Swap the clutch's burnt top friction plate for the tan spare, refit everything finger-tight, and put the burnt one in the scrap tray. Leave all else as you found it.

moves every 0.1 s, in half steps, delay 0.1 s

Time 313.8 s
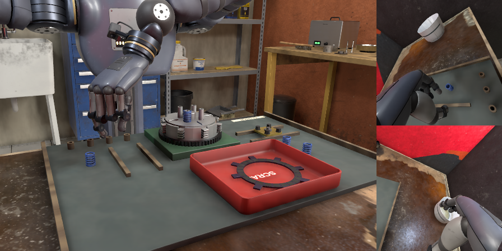C519 R416496376500600500501500400096t515488623i521606624m504606625r487607622l472604602e348487420 L466552389500600501558500581015t515474624i515432625m506456574r490460566l479461559e544476450

L460526474497458499500e449540472
L483510489e479520489
hold
hold
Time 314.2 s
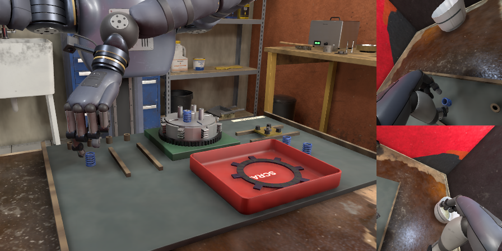C519 R416496376500600500501500400096t515488623i521606624m504606625r487607622l472604602e348487420 L457558384500600500532500595015t515474624i515432625m506456574r490460566l479461559e533483444

hold
L500502500
hold
L501502502
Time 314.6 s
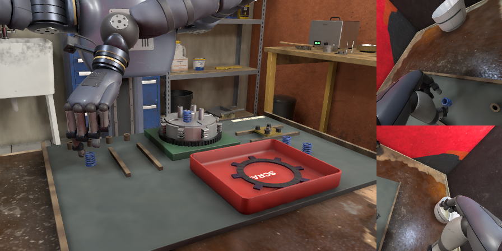C519 R416496376500600500501500400096t515488623i521606624m504606625r487607622l472604602e348487420 L458558384500600500532500595015t515474624i515432625m506456574r490460566l479461559e533483444

hold
hold
L500522500e505530496
L500540500t500497500i500504500e506552493
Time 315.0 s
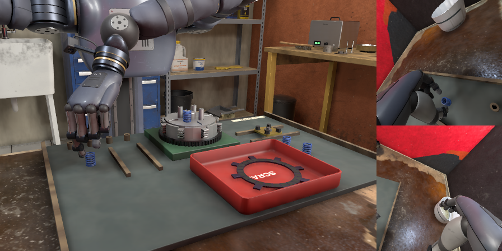C519 R417496376500600500501500400096t515488623i521606624m504606625r487607622l472604602e348487420 L458558384500600500532500595015t515474624i515432625m506456574r490460566l479461559e533483444

L502532499t500496500i500505500e505538496
Li500505500
Lt500496500i500505500
Lt500497500i500505500
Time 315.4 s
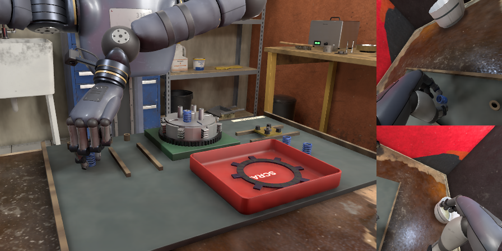C519 R417496376500600500501500400096t515488623i521606624m504606625r487607622l472604602e348487420 L458564384500600500532500595010t515471624i515436626m506456574r490460566l479461559e535491443

Lt500497500i500505500
Lt500501500i500502500
Lt500496499i501505498m500500499r500500499
Lt501491498i502508497m500500497r500500497l500500497
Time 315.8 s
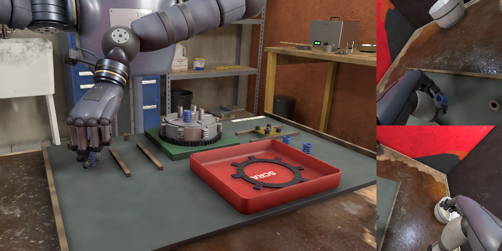C519 R417496376500600500501500400096t515488623i521606624m504606625r487607622l472604602e348487420 L458564384500600500532500595007t515470624i515439626m506456574r490460566l479461559e535490443

Ll501500497
Lt501490498i501507498m500500497r500500497
Lm500500497r500500497l501499498
Lt501492498m500500497l500500498
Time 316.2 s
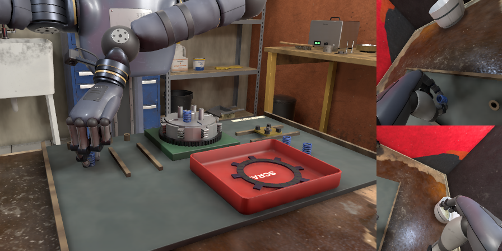C519 R417496376500600500501500400096t515488623i521606624m504606625r487607622l472604602e348487420 L458564384500600500532500595005t515468624i516441625m506456571r490460563l479461557e534490443

Lm500500497r500500497l500500498
Lm500500497r500500497l500500498
hold
Lm500500497r500499497l500499498
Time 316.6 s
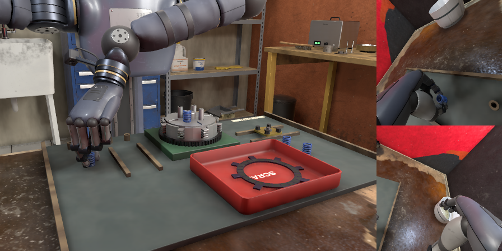C519 R417496376500600500501500400096t515488623i521606624m504606625r487607622l472604602e348487420 L458564384500600500532500595005t515468624i516440625m506456568r490460560l479460554e534490443

L500498500
Lm500500497l500499498
L500498500
Lm500499498r500499499l500499499
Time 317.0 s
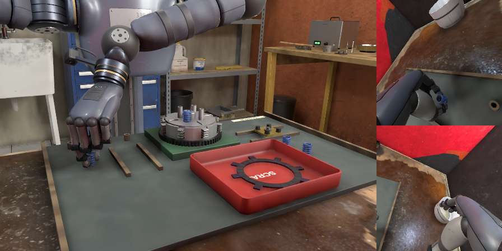C519 R417496376500600500501500400096t515488623i521606624m504606625r487607622l472604602e348487420 L458564384500600500532500595005t515468624i516440625m506456564r490459557l478459552e534490443

hold
hold
L503472503r499498499e512502504
L508444505e523494509
L522434519
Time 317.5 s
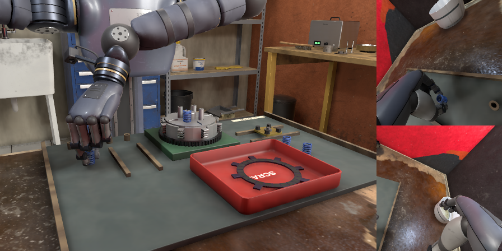C519 R416496376500600500501500400096t515488623i521606624m504606625r487607622l472604602e348487420 L458561384500600500532500595006t515468624i516440625m506455563r490458556l478458551e536491443

L538436533
L554452546
L567470554
L573478558e574476549
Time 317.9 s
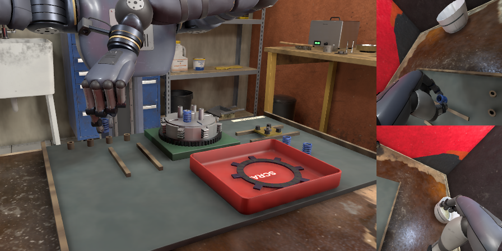C519 R416496376500600500501500400096t515488623i521606624m504606625r487607622l472604602e348487420 L466548391500600500532500595006t515468624i516440625m506455563r490457556l478458551e546484449

L572480560
L573480562
L573482562
L571482558e563484570
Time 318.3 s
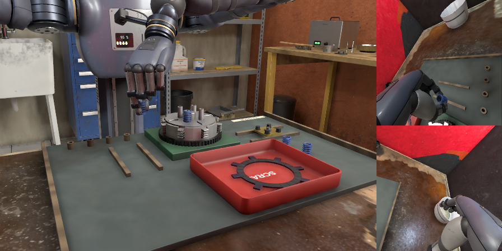C519 R416496376500600500501500400096t515488623i521606624m504606625r487607622l472604602e348487420 L482543404500600499532500595006t515468624i516440625m506455563r490457556l478458551e563481461

L568484555
L553494544
L535504531
L518506514
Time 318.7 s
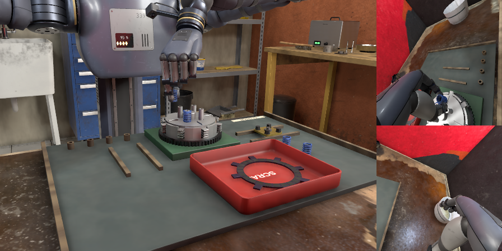C519 R417496376500600500501500400096t515488623i521606624m504606625r487607622l472604602e348487420 L496540416500600499532501595006t515468624i516440625m506455563r490457556l478458551e576479476

L506504504
L500502500502498499500
hold
hold
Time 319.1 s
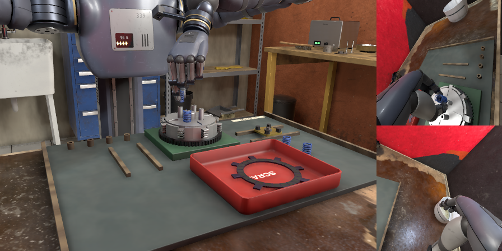C519 R417496376500600500501500400096t515488623i521606624m504606625r487607622l472604602e348487420 L498541418500600500531500595006t515468624i516440625m506455563r490457556l478458551e578480478

L502506499497500499500
L503510501496502500500
L501510502
L501506502
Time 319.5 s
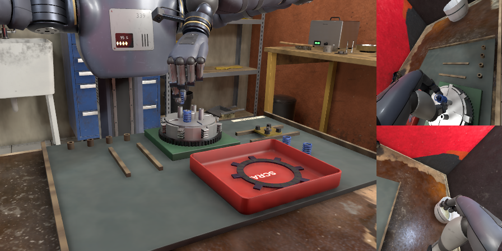C519 R417496376500600500501500400096t515488623i521606624m504606625r487607622l472604602e348487420 L499542418500600499532501595006t515468624i516440625m506455563r490457556l478458551e578481478

L500504500
L500504500
L500506500
L500506500
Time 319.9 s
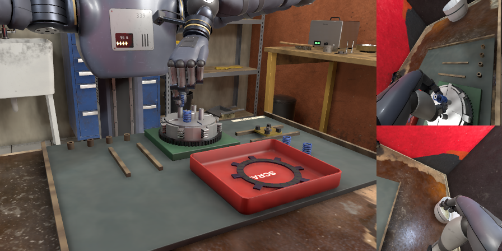C519 R417496376500600500501500400096t515488623i521606624m504606625r487607622l472604602e348487420 L499544418500600499532501595006t515468624i516440625m506455563r490457556l478458551e578482478

L500504500
hold
hold
L501510502
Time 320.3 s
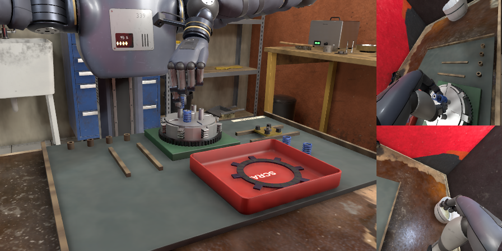C519 R417496376500600500501500400096t515488623i521606624m504606625r487607622l472604602e348487420 L499545418500600499532501595006t515468624i516440625m506455563r490457556l478458551e578482478

L501520502
L500522500
L500520500
L500514500
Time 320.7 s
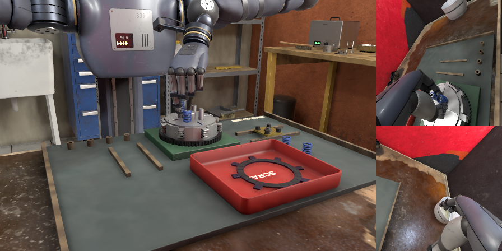C519 R417496376500600500501500400096t515488623i521606624m504606625r487607622l472604602e348487420 L499548418500600499532501595006t515468624i516440625m506455563r490457556l478458551e578484477

hold
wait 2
Lt501496499i501504499
Lt499500500i500501500
Lt500502500i500498500
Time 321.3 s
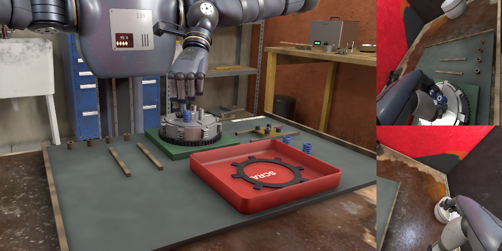C519 R417496376500600500501500400096t515488623i521606624m504606625r487607622l472604602e348487420 L499550418500600499532501595006t516468624i516440626m506455563r490457556l478458551e578486477

Lt500503500i499497500
Lt500504500i499496500
Lt500505500i499494500m500500502r500501502l500501501
Lt500505500m500502506r501503503l501503503
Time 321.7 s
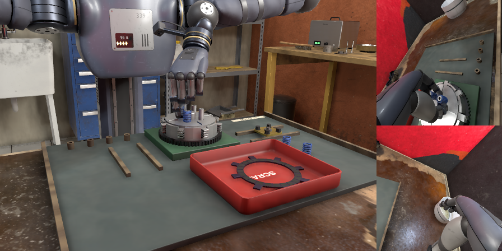C519 R417496376500600500501500400096t515488623i521606624m504606625r487607622l472604602e348487420 L499550418500600499532501595010t515471624i515437626m506455563r490457556l478458551e578486477

Lm500501504r500502506l500501504
Lt500503500m500501507r500501504l501501503
Lm500500505r500500503l500499504
L500484500m500500505r500500502l501501504
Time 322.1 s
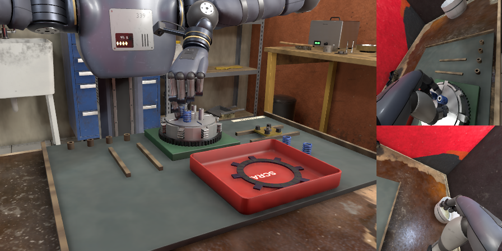C519 R417496376500600500501500400096t515488623i521606624m504606625r487607622l472604602e348487420 L499550418500600499532501595016t515475624i515432626m506456568r490460561l478460555e578485477

L500454500r500500502l501501504e497466508
L508430499t500499500m500500502r500500502e502454521
L522420496r500500502e508458533
L546444487t500498500r500500502e518478542
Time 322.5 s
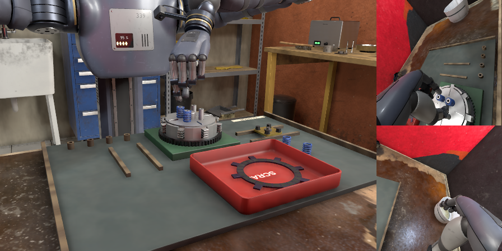C519 R416496376500600500501500400096t515488623i521606624m504606625r487607622l472604602e348487420 L500539418500600498532501595016t515476624i515432626m507457573r490460564l479461559e578480479

L575486478t500499500r500500502
L593522473
L599538473
L597542474
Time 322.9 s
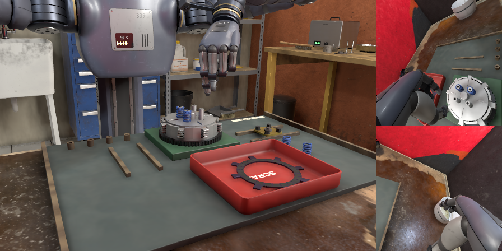C519 R417496376500600500501500400096t515488623i521606624m504606625r487607622l472604602e348487420 L517537413500600499532501595015t515474624i515432626m507457574r490460566l479461559e584480489

L594542473
L594542473502500499500e511522524
L597544474
L596542472
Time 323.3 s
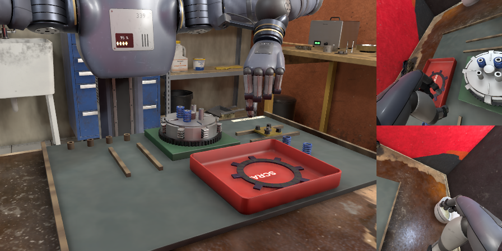C519 R417496376500600500501500400096t515488623i521606624m504606625r487607622l472604602e348487420 L538547407500600500532500595015t515474624i515432626m507457574r490460566l479461559e588487497

L595542475
L589538475500500500500
L579534476
L554524484
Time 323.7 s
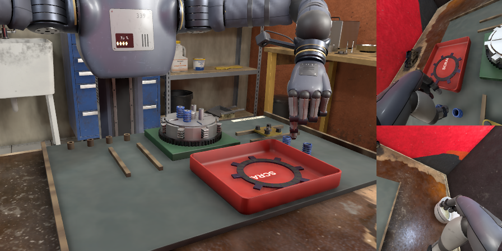C519 R417496376500600500501500400096t515488623i521606624m504606625r487607622l472604602e348487420 L559556401500600500532500595015t515474624i515432626m507457574r490460566l479461559e589493499

L523510493
hold
hold
hold
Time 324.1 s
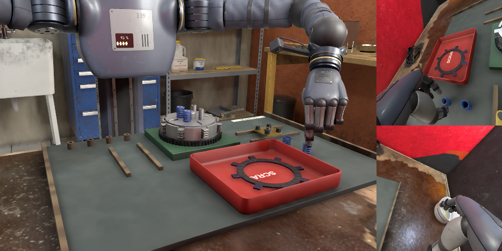C519 R417496376500600500501500400096t515488623i521606624m504606625r487607622l472604602e348487420 L564558400500600500532500595015t515474624i515432626m507457574r490460566l479461559e589496499

hold
L500510500
L500522500e499502498
L500528500e499500496
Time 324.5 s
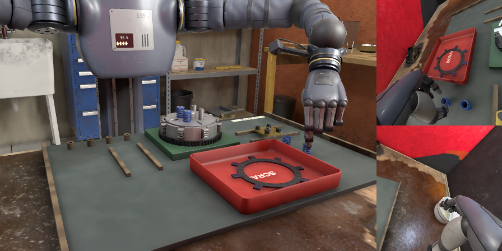C519 R417496376500600500501500400096t515488623i521606624m504606625r487607622l472604602e348487420 L564559400500600500532500595015t515474624i515432626m507457574r490460566l479461559e589496499

L502524499e499504496
L502514499e500504500
L500504500500498500500e501502502
hold
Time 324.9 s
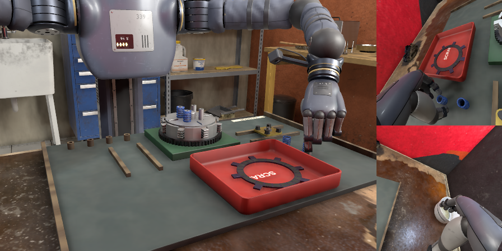C519 R417496376500600500501500400096t515488623i521606624m504606625r487607622l472604602e349488420 L564563399500600500532500595015t515474624i515432626m507457574r490460566l479461559e589497498

Lt500496500i500505500
Lt500495500i500506500
Li501506500
Lt500496500i501507500
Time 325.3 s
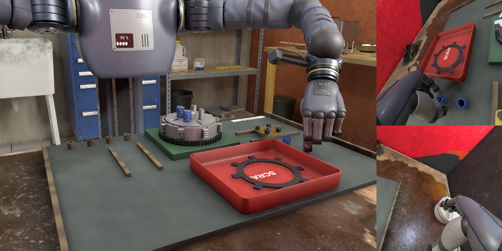C519 R417496376500600500501500400096t515488623i521606624m504606625r487607622l472604602e348487420 L564564400500600500531500595009t515471624i515436626m507457574r490460566l479461559e589497498

L500498500t500496500i501506500
Lt500496500i501506500
Lt500496499i500504498
Lt501492497i501508496m500500497r500500497l500499498
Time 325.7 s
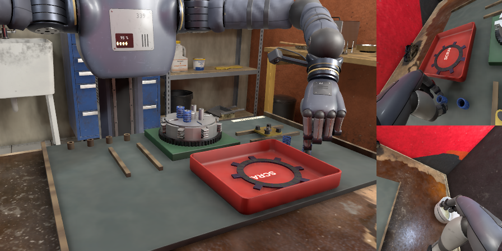C519 R417496376500600500501500400096t515488623i521606624m504606625r487607622l472604602e348487420 L564563400500600500531500595006t515469625i516440627m507457574r490460566l479461559e589497498

Lt501491497i501509496l501500497
Lt501490497i502510497m500500497r500500497
Lm500500497r500500497l501500497
Li501509498m500500497r500500497
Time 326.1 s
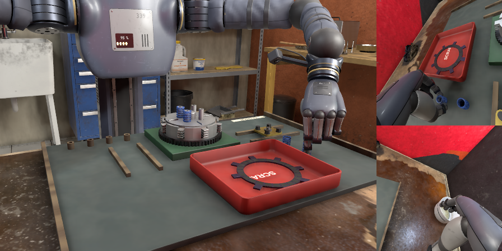C519 R417496376500600500501500400096t515488623i521606624m504606625r487607622l472604602e348487420 L564563400500600500531500595005t515469624i516441625m507456571r490460563l479461557e589497498

Lm500500497l500500498
L500496500m500500497r500500497l500500498
L496472501
L489444504m500500497r500499497l500499498
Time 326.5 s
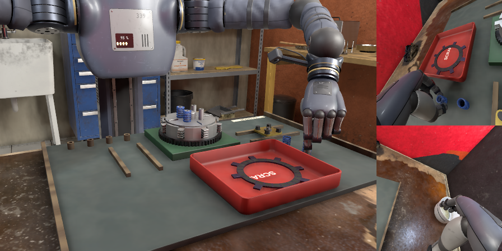C519 R417496376500600500501500400096t515488623i521606624m504606625r487607622l472604602e348487420 L564563400500600500531500595005t515469624i516441626m507456567r490460559l479461554e589497498

L469434510
L447438514m500500497l500499498
L428452519
L412468523m500499498r499499499l500499499e496474495
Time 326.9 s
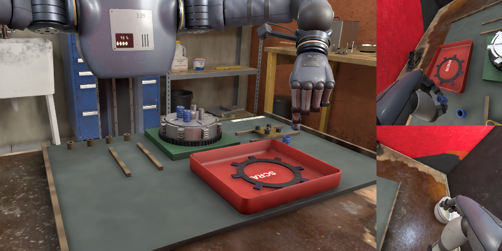C519 R417496376500600500501500400096t515488623i521606624m504606625r487607622l472604602e348487420 L555549402500600500531500595005t515469624i516441626m507456564r491459557l479460552e589492499

L405478525e492472486
L405480525e490476480
L406482527r500498499l500499500e489480476
L405482525e486480469
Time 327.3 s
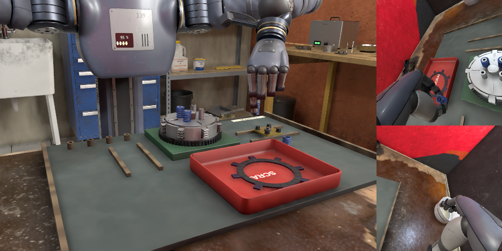C519 R417496376500600500501500400096t515488623i521606624m504606625r487607622l472604602e348487420 L537544407500600500531500595006t515469624i516441626m507455563r490458556l478459551e588486497

L407482525e481478462
L411484525
L430494518
L451502512
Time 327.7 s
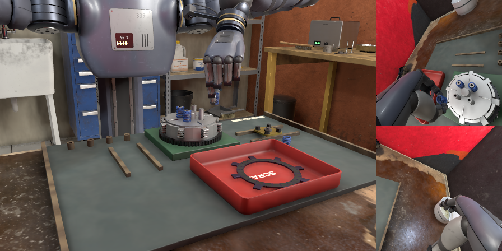C519 R416496376500600500501500400096t515488623i521606624m504606625r487607622l472604602e348487420 L515540413501600500531500595006t515469624i516441626m507455563r490457556l478458551e584482489

L475506507
hold
hold
hold
L501506502498500501500
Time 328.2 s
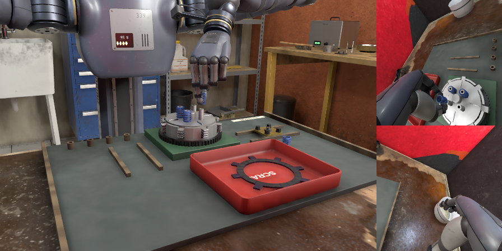C519 R417496376500600500501500400096t515488623i521606624m504606625r487607622l472604602e348487420 L510541414500600500531500595006t515469624i516441626m507455563r490457556l478458551e582481485

L501510502496502501500
L501510502
L500506500498500501500
L500504500
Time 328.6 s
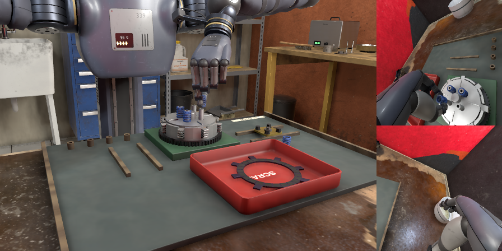C519 R417496376500600500501500400096t515488623i521606624m504606625r487607622l472604602e348487420 L510543414500600498532502595006t515469624i516441626m507455563r490457556l478458551e583483486

L500504500
L500506500
L500506500
L500504500
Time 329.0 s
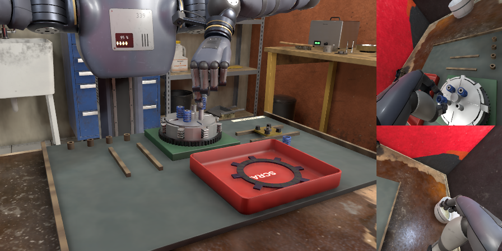C519 R417496376500600500501500400096t515488623i521606624m504606625r487607622l472604602e348487420 L510544414499600498532502595006t515469624i516441626m507455563r490457556l478458551e583483486

hold
hold
L500510500
L500520500
